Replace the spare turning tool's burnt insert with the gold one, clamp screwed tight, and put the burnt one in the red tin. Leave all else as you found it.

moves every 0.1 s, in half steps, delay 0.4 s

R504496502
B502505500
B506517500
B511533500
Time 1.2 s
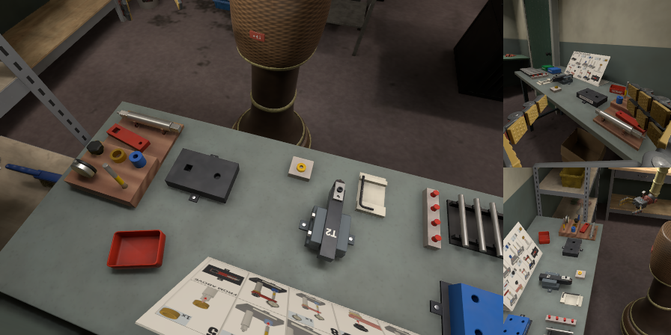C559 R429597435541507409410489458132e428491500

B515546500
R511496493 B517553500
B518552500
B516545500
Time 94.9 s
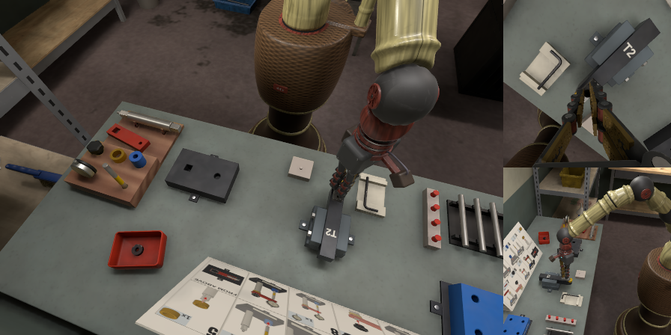C559 R549633315500600500406500467009e546506404

R498494502500500500513
hold
hold
hold
hold
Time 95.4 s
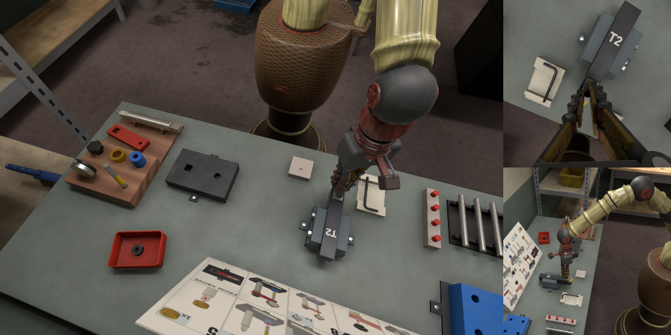C559 R549633315500600500402500479009e546506404

hold
hold
hold
R498498504500476500500
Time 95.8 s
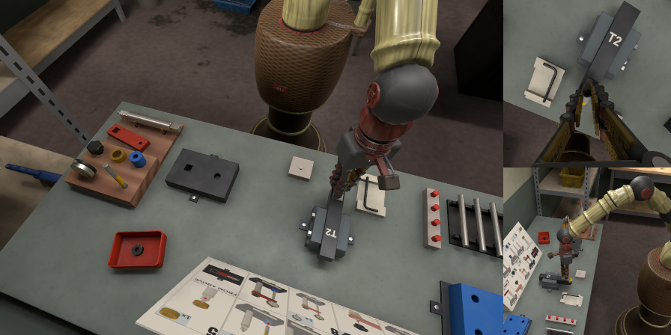C559 R549633315500600500402500480021e546506404

R498498504500434500500
R498496502500402500500
R500494502498388500500
R500496502498386500500
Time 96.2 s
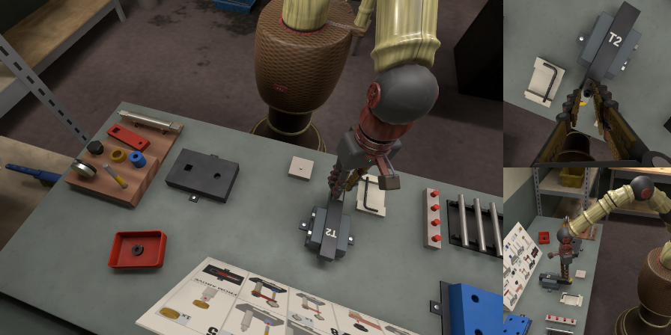C559 R549633315500600500403500475022e546506404

R498496504500386500500
R498496504500388500500
R498496502500388500500
R498496502500386500500
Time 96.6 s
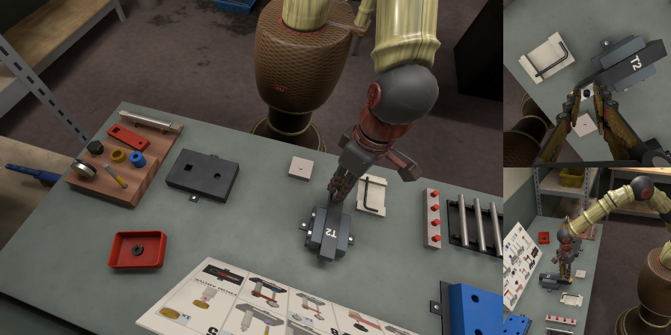C559 R549633315500600499444499417022e546506404

R498496504500386500500
R500496504500386500500
R500496504500388500500
R500496502500388500500
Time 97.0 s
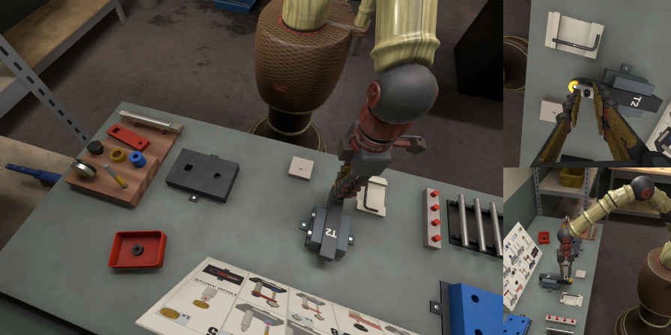C559 R549633315500600500518500402022e546506404

R498498502500386500500
R498496502500386500500
R498496504500386500500
R500496504500388500500
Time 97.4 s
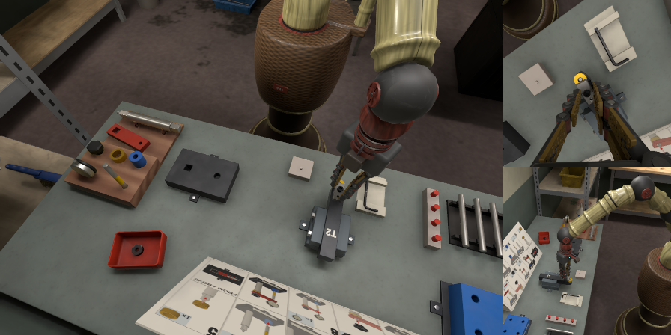C559 R549633315500600500582500442022e546506404

R500496504500388500500
R500496502500386500500
R498496502500386500500
R498498502498386500500
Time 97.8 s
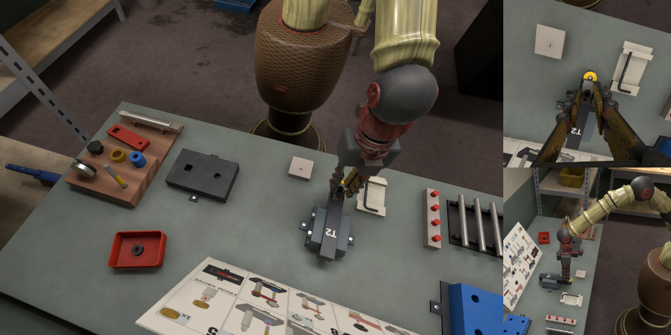C559 R549633315500600500599500517022e546506404

R498496502498388500500
R498496504500388500500
R498496504500386500500
R500496502500386500500
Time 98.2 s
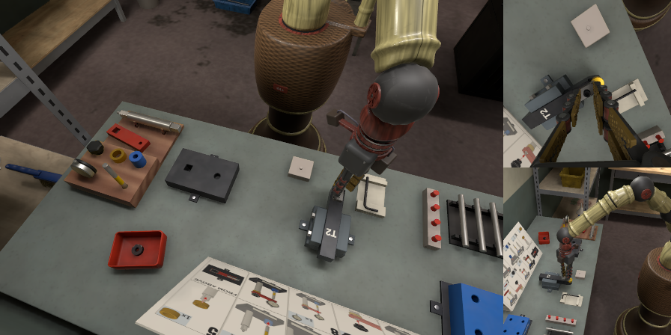C559 R549633315500600500558500581022e546506404

R500496502500386500500
R500494502500386500500
R498496504500386500500
R498496502498388498500
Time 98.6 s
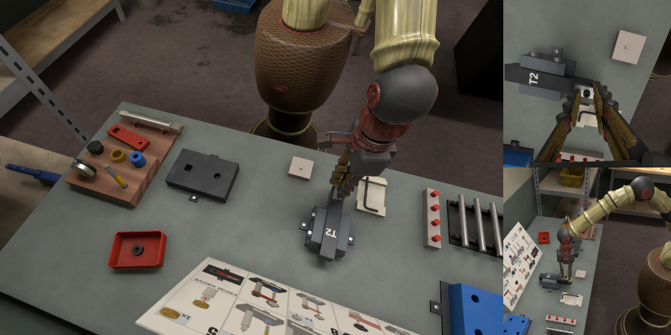C559 R549633315500600500484500599022e546507404

R498496502500388498500
R498496502500410500500
R500496504500450500500
hold
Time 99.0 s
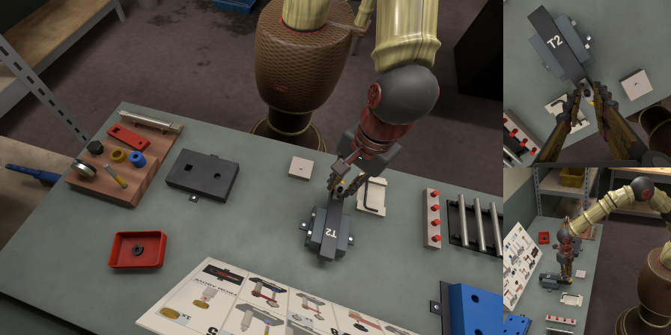C559 R549633315500600500425499566022e546507404

hold
R498496502
R498496502498502500486
hold
